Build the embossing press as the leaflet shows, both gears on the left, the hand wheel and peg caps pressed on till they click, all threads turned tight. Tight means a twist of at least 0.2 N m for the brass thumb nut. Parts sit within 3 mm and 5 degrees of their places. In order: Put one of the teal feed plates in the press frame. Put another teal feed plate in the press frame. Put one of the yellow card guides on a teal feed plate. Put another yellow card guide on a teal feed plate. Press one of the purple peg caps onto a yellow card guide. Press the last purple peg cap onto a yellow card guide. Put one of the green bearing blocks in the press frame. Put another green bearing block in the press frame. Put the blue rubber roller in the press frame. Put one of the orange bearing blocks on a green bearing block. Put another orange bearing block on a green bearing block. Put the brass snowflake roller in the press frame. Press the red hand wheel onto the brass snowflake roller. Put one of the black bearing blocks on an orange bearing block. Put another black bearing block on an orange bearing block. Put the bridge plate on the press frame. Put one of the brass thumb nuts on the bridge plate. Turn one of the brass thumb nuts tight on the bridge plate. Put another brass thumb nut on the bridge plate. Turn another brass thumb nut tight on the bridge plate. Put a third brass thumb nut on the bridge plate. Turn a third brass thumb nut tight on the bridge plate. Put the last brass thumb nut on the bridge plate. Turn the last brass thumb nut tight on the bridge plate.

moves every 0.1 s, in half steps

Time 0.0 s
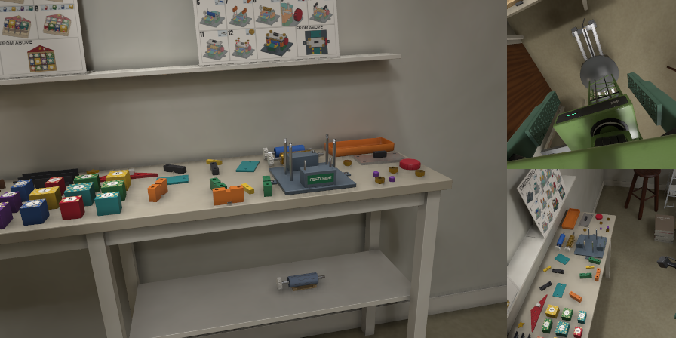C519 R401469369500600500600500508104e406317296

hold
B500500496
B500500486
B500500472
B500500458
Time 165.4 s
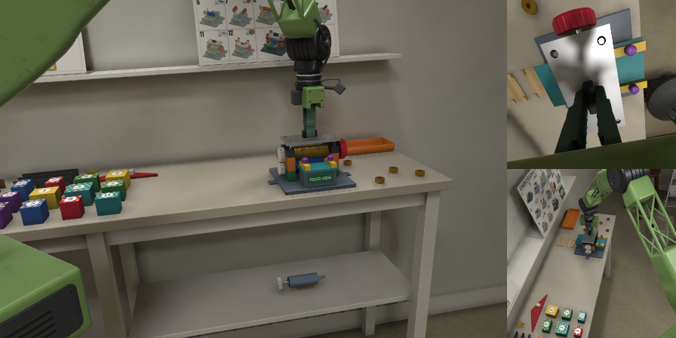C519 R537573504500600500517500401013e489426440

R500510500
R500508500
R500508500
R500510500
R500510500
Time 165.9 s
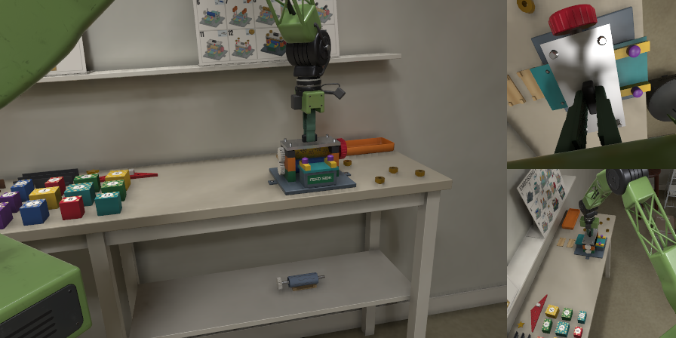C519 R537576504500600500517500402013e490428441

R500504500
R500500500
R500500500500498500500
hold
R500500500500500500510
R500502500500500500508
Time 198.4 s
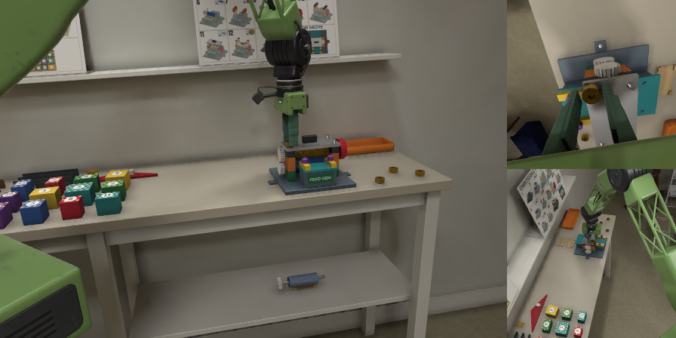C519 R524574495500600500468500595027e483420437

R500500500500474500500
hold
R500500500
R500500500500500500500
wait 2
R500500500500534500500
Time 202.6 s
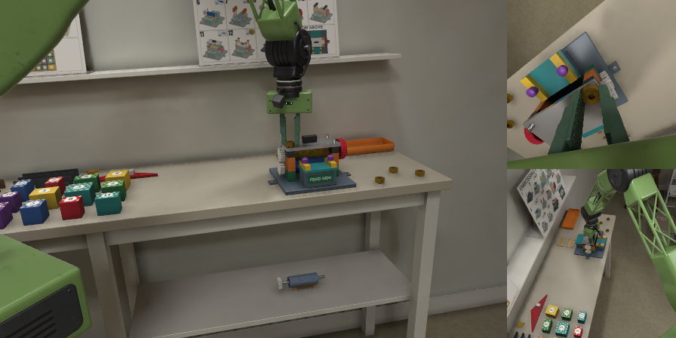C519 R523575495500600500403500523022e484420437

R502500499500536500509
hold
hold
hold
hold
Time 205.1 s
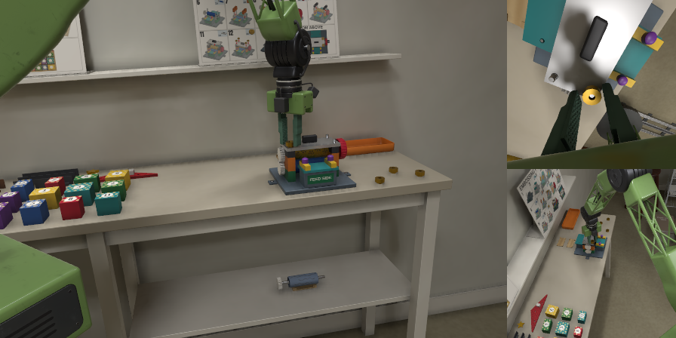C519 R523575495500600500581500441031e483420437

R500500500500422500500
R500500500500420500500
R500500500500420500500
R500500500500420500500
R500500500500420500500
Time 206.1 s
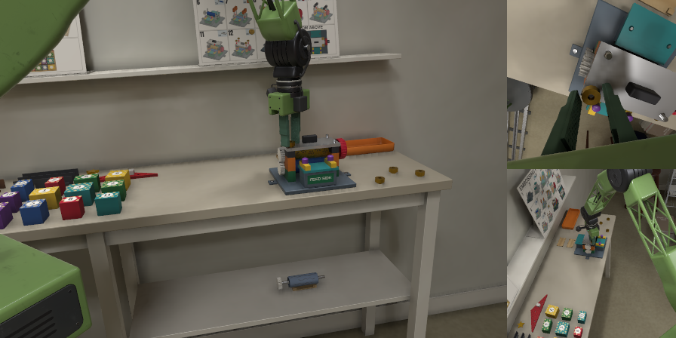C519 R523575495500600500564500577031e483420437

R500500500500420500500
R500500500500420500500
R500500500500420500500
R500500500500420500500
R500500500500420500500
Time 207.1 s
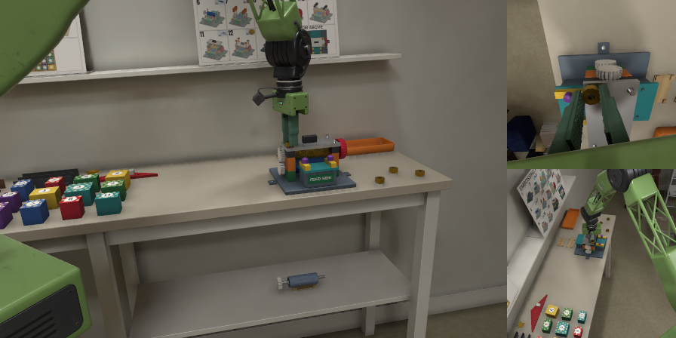C519 R523575495500600500462500592022e483420438

hold
R500500500500534500500
R500500500500568500500
R498500501500582500500
R498500501500582500500
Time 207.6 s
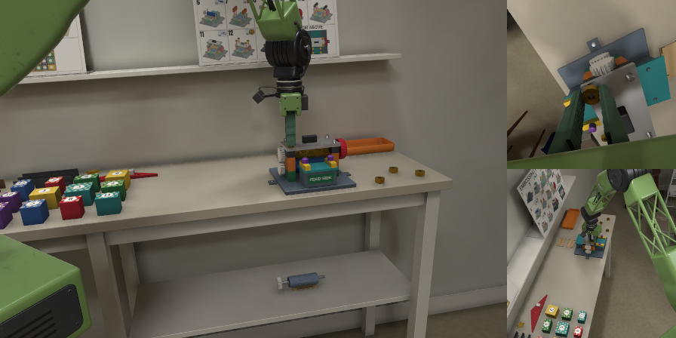C519 R523575495500600500509500600022e483420438

R498500501500580500500
R498500501500580500500
R498500501500582500500
R500500503500582500500
R500500503500582500500
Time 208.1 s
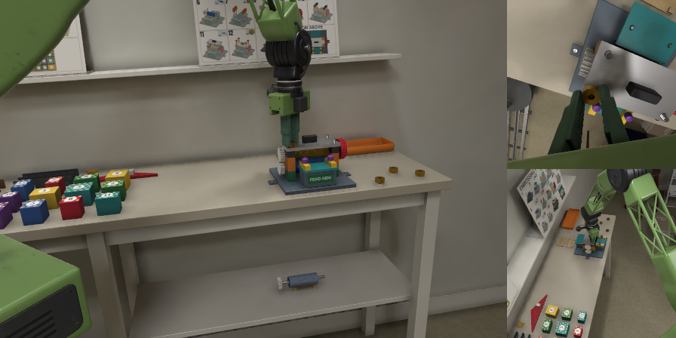C519 R523575495500600500575500566022e484420438

R500500503500582500500
R500500503500580500500
R500500503500580500500
R500500503500582500500
R500500503500582500500
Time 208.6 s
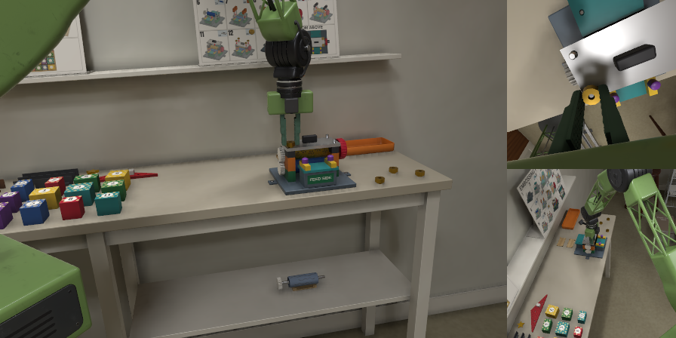C519 R523575495500600500600500496022e484420437

R500500503500582500500
R500500503500582500500
R500500503500580500500
R500500503500580500500
R500500503500582500500
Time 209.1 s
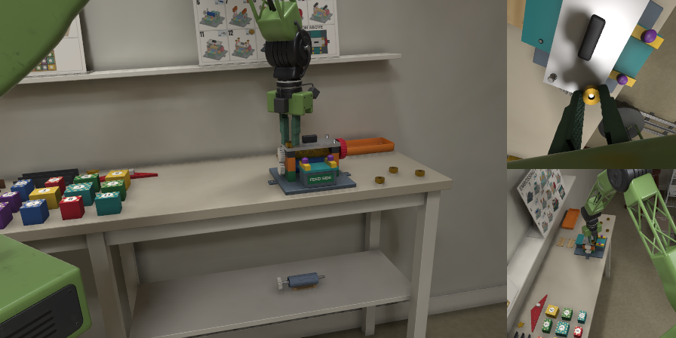C519 R523575495500600500570500428022e484420437

R501500502500582500500
R501500502500580500500
R501500502500580500500
R500500503500582500500
R500500503498582501500
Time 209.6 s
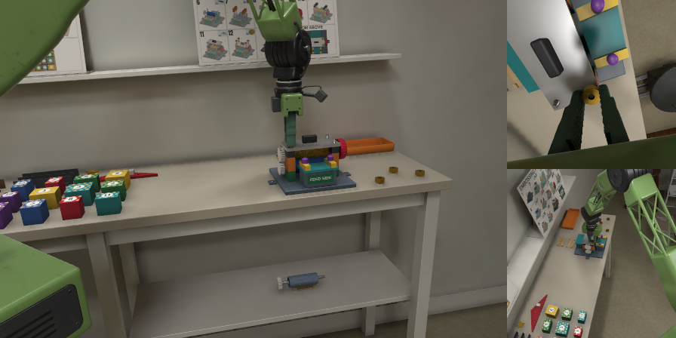C519 R523575495500600500501500400022e484420437

R501500502498582501500
R501500502500582500500
R501500502499580498500
R501500502499580498500
R501500502500582500500
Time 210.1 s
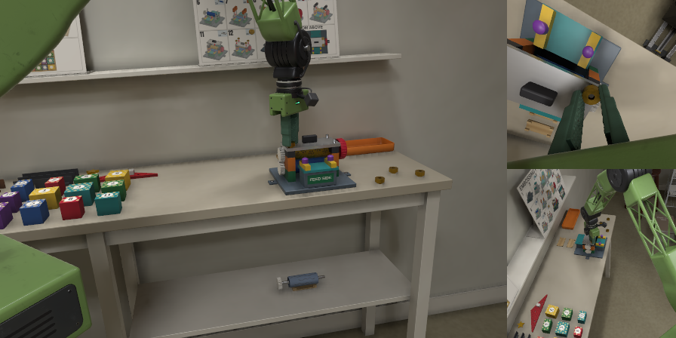C519 R523575495500600500432500427022e484420438

R501500502500582500500
R501500502500582500500
R501500502500576500500
R500500500500568500500
R500500500500562500500
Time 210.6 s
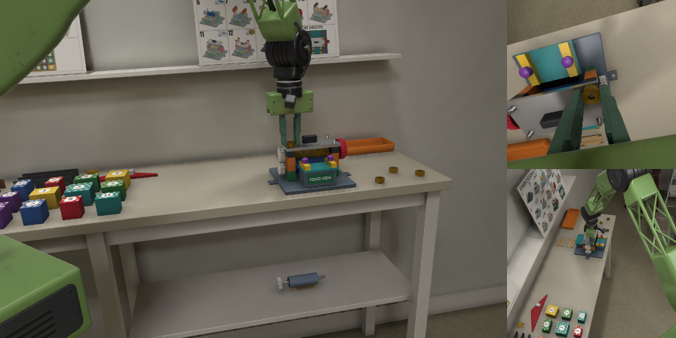C519 R523575495500600500401500486024e484420438

R500500500500560500500
R500500500500546500500
R500500500500522500500
hold
hold
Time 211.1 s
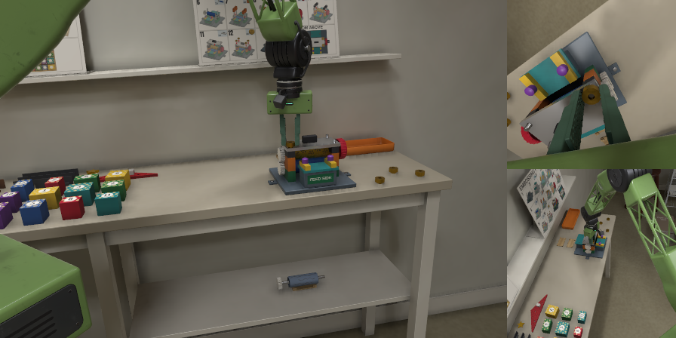C519 R523575495500600500401500512024e484420438

R500500500500502500510
R500500500500502500507
hold
hold
R501490502500498500500
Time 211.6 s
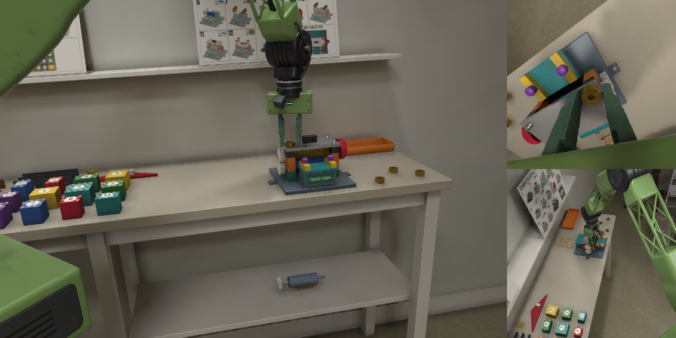C519 R523575495500600500401500512031e484420438

R503472500500496500500
R514466498500486500509
R529476497500470500500
R547492497500452500500
R561496495500438500500
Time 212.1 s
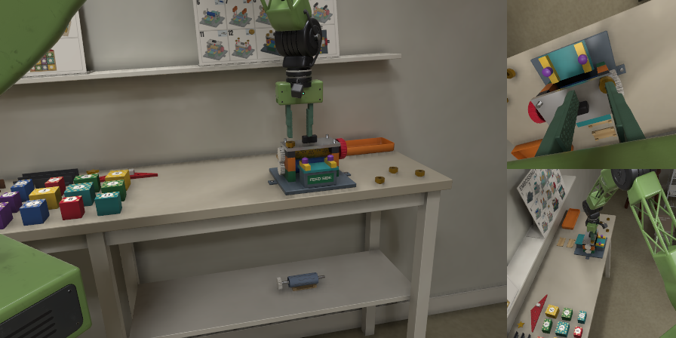C519 R531569495500600500401500484040e485418434

R570500493500430500500
R571502494500426500500
R571500494500424500500
R571498494500424500500
R571500494502426499500
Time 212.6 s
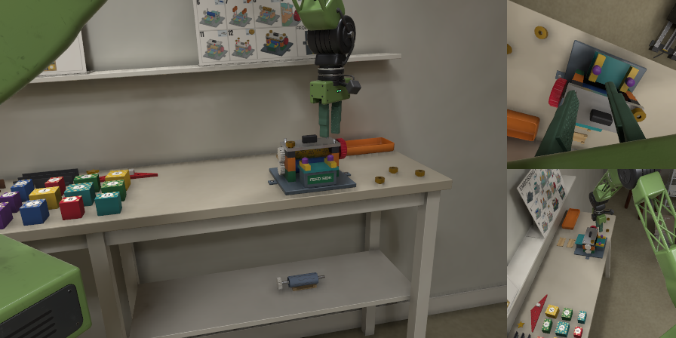C519 R551569493499600500435499424040e496424432

R571502494502426499500
R571500494500426500500
R571500494500426500500
R571504494502426499500
R567514495502428499500
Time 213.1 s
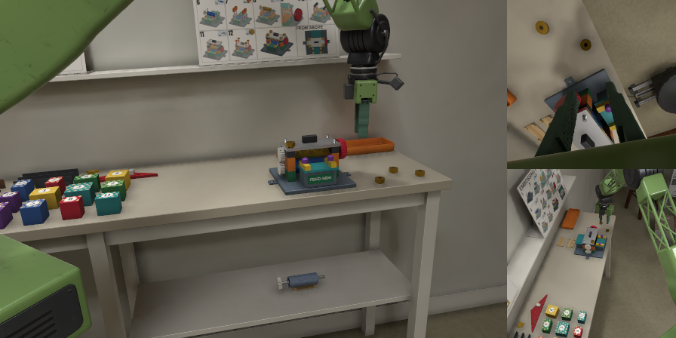C519 R570569492500600500499500400040e507431429

R563532496500432500500
R554558496500444500500
R541576496500458500500
R524578498499476498500
R511568501500488497500
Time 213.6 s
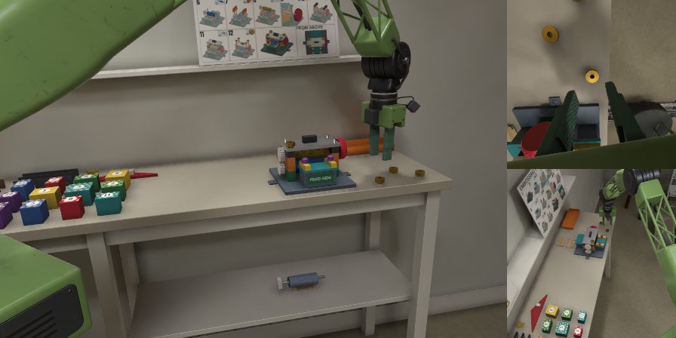C519 R581586491499600499538499408040e518445432

R503546500
R502530499
R500514500
hold
hold
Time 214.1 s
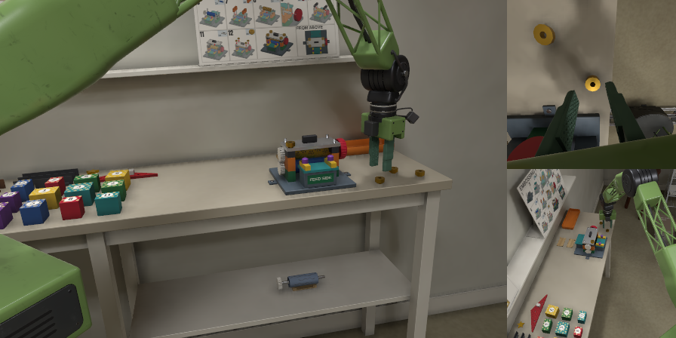C519 R581592491500600500539500408040e520450434

hold
R500524497
R500544497500498500500
R500548497
R500532500
R500516500
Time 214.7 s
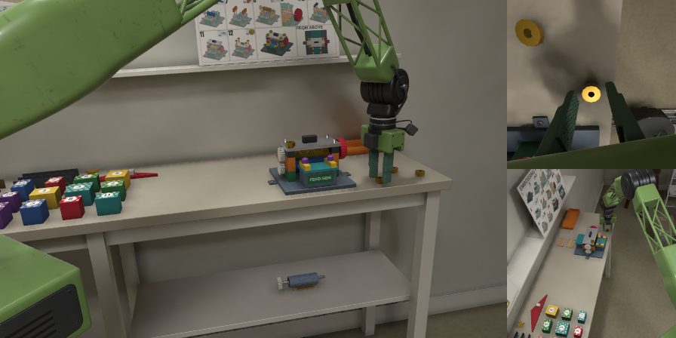C519 R581600491500600500540500408040e522455435

hold
hold
R500498500500500500460
hold
R500500500
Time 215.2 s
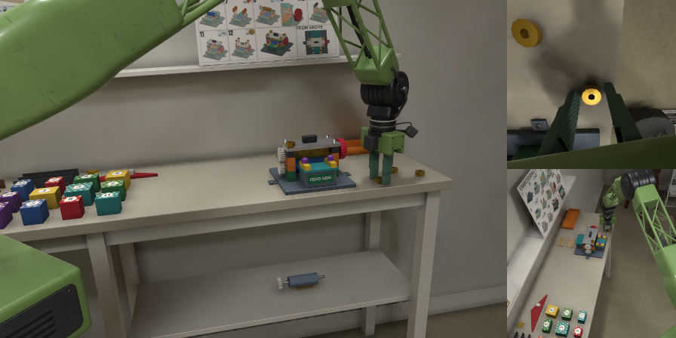C519 R581601491500600500540500408031e522455436

hold
hold
hold
hold
hold
R500476500
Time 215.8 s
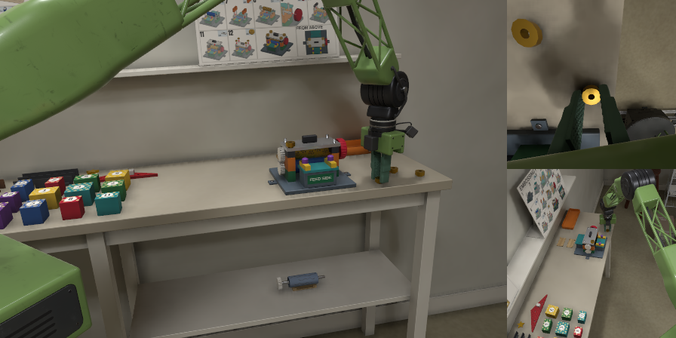C519 R581601491500600500540500408023e522455436

R498446501500498500500
R493410501500490500500
R485392505500480500500
R472390508498462501500
R459406511498446501500
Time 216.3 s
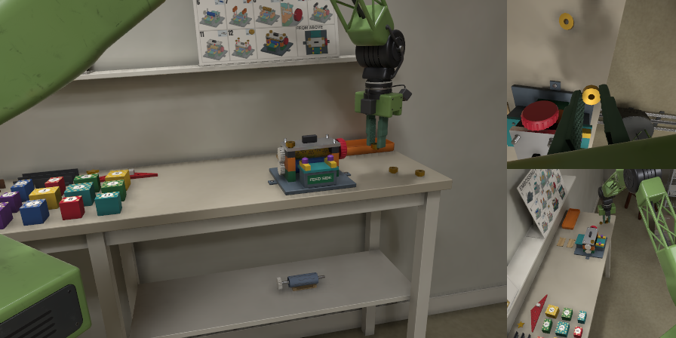C519 R577576492500600500559500419023e514440431

R449436514498432501500
R443458517501422502500
R440480519501418502500
R442490518500416500500
R440496519500416500500
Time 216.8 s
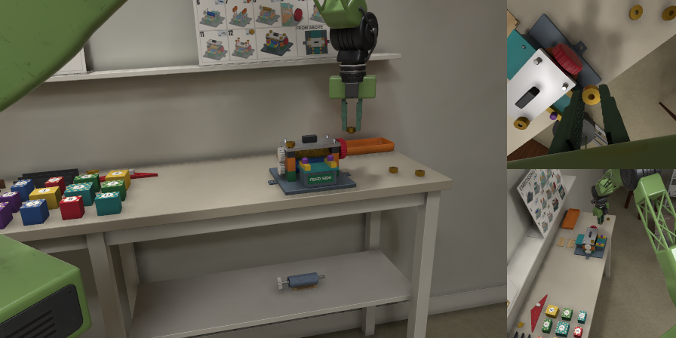C519 R561568497500600500598500481023e503429432

R442498518500418500500
R441496517498418501500
R439496518498418501500
R439498518500418500500
R439498518501416502500
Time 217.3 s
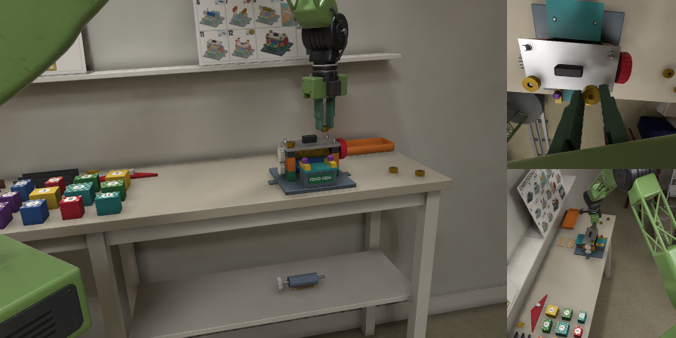C519 R545567501500600500583500556023e494425435

R442496518501416502500
R442496518500418500500
R441496517500418500500
R439498518500418500500
R446498517500426500500
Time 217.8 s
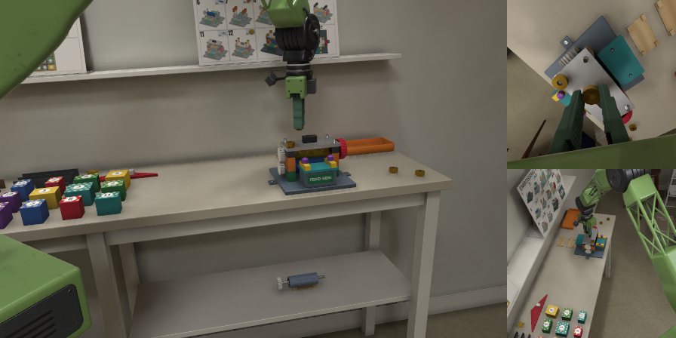C519 R529566506500600500520500598023e484421439

R452498515500434500500
R464504510501448502500
R474512509501462502500
R485522505500478500500
R493524501500490500500
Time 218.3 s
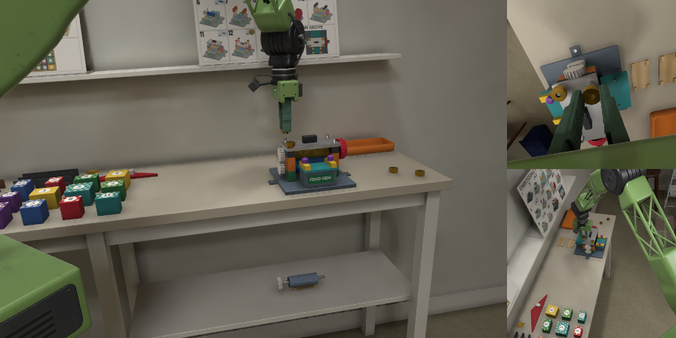C519 R521569508500600500483500598023e479421441

R499516498
R500506500
hold
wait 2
R501502502
R501506502
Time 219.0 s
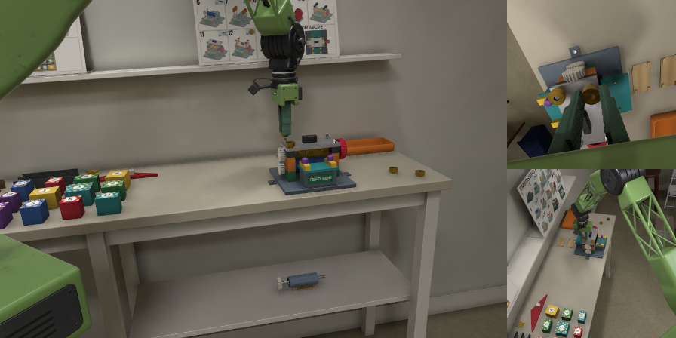C519 R521571508500600500482500598023e480422442

R500508500
R500510500
R500510500
R500510500
R500506500
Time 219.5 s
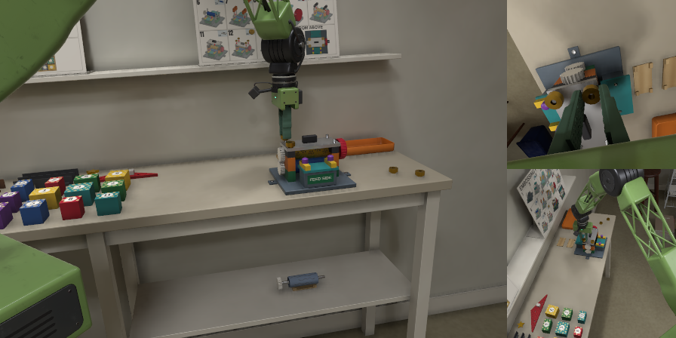C519 R521573508500600500482500598022e481424443

hold
hold
R500500500500534500500
R500500500500568500500
R500500500499582498500
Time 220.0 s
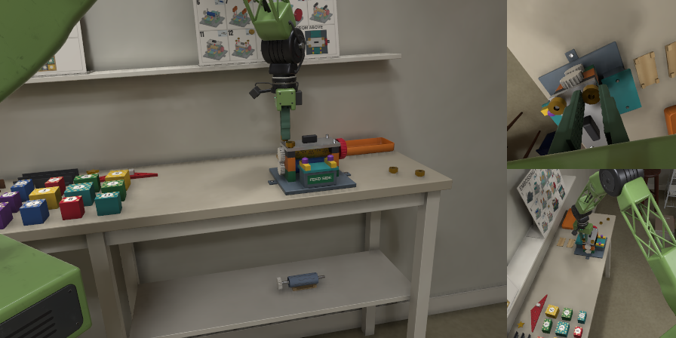C519 R521574508500600500507500600022e481424444

R500500500499582498500
R500500500500582500500
R500500500500582500500
R500500500500582500500
R501500502500582500500
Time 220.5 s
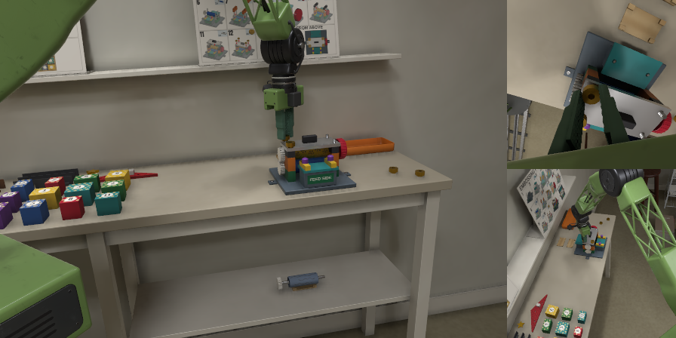C519 R521574508500600500575500566022e480424444

R501500502500582500500
R500500503500582500500
R500500503500582500500
R501500502500580500500
R501500502500580500500
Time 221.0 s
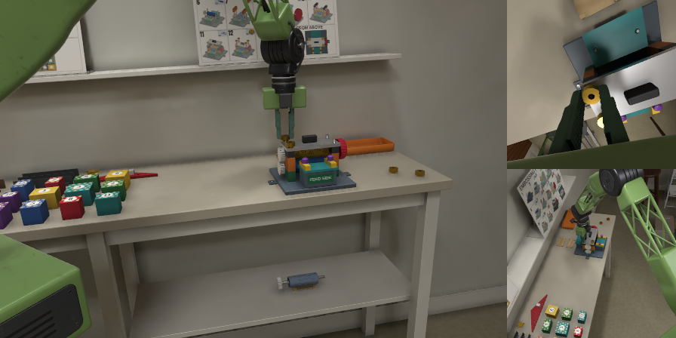C519 R521574508500600500600500495022e480424444

R501500502500582500500
R501500502500582500500
R501500502500582500500
R501500502500582500500
R501500502500582500500
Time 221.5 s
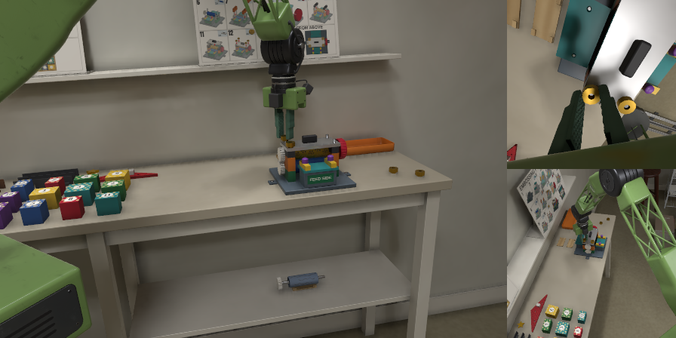C519 R521574508500600500568500427022e480424444

R503500503500582500500
R503500503500582500500
R503500503500582500500
R503500500500582500500
R503500500500582500500
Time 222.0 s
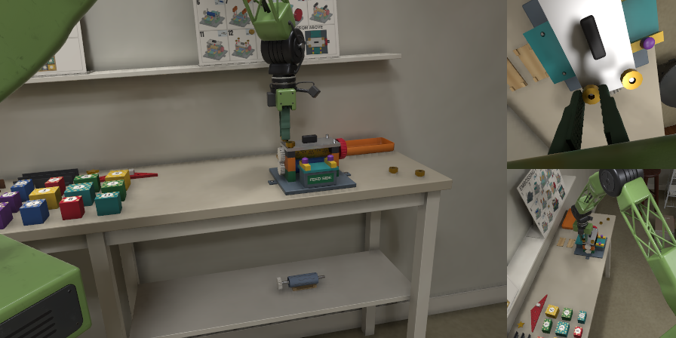C519 R521574508499600500498500400022e481424444

R503500500499582498500
R503500500499582498500
R503500500500580500500
R503500500500580500500
R503500500500582500500
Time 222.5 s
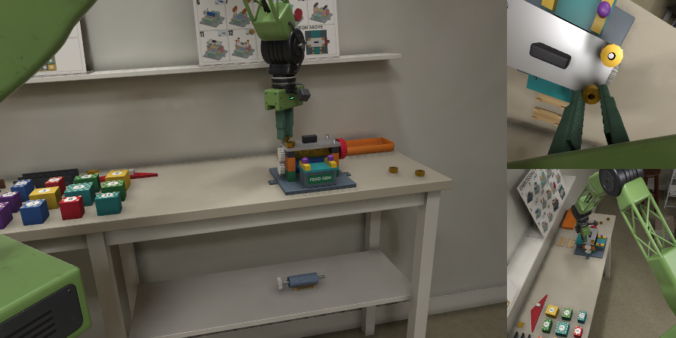C519 R521574509500600500429500430022e481424444

R503500500500582500500
R503500500499582498500
R503500500499582498500
R503500500500582500500
R503500500500582500500
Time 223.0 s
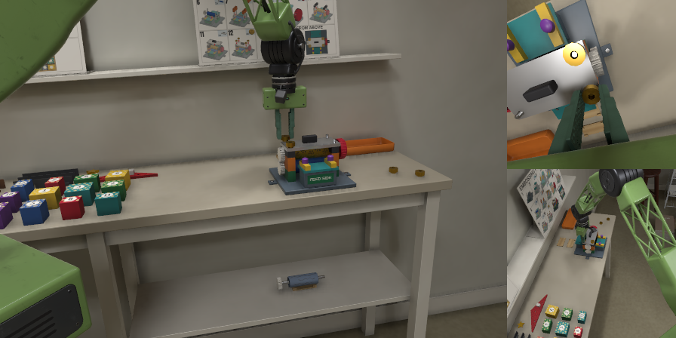C519 R521574509500600500400500500022e481424444

R502500499500576500510
R502500499500548500509
hold
hold
hold
hold
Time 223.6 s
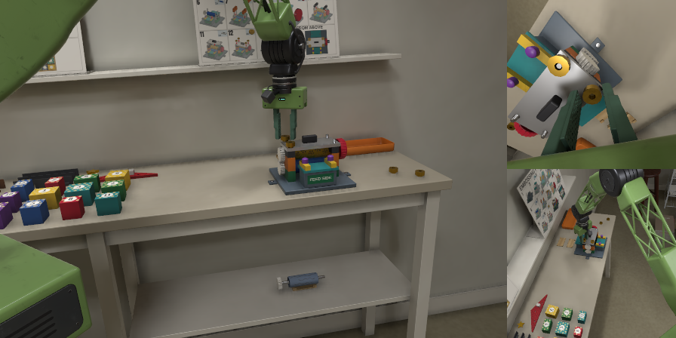C519 R521574508500600500407500536031e481424444

R500500500500466500500
R498502501500432500500
R498502501500420500500
R500500500500420500500
R500498500500420500500
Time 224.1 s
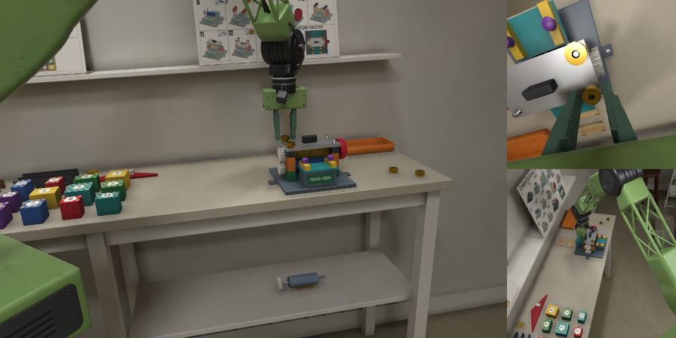C519 R521574509500600500402500481031e481424444

R500500500500422500500
R500500500500422500500
R500500500500420500500
R500500500500420500500
R500500500500420500500
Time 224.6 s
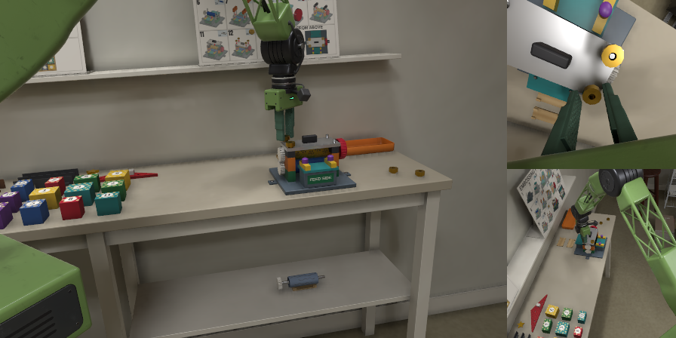C519 R521574509500600500441500419031e480424444

R500500500500420500500
R500500500500420500500
R500500500500420500500
R500500500501420502500
R500500500501422502500
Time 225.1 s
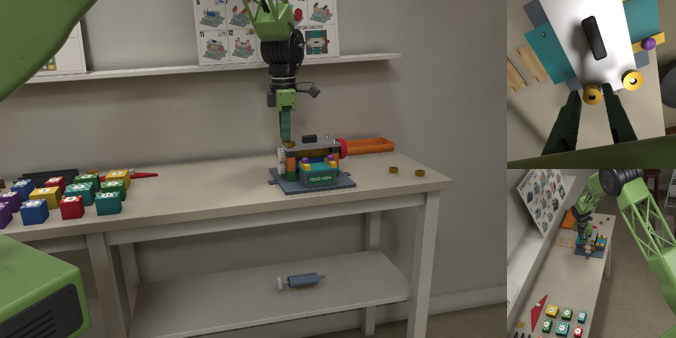C519 R521574509500600500513500401031e481424444

R500500500500422500500
R500500500500420500500
R500500500500420500500
R500500500500420500500
R500500500500420500500
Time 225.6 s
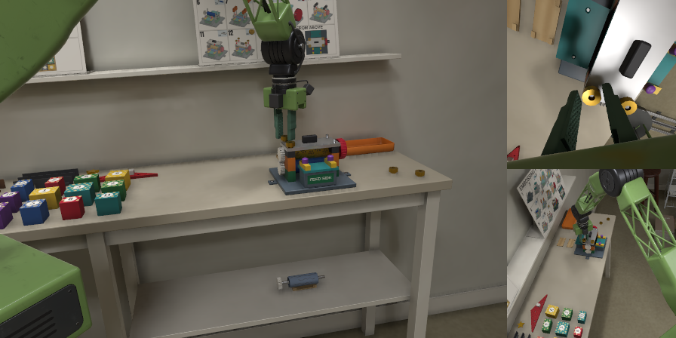C519 R521574509500600500577500436031e481424444

R500500500500420500500
R500500500500420500500
R500500500500420500500
R500500500500420500500
R500500500500422500500
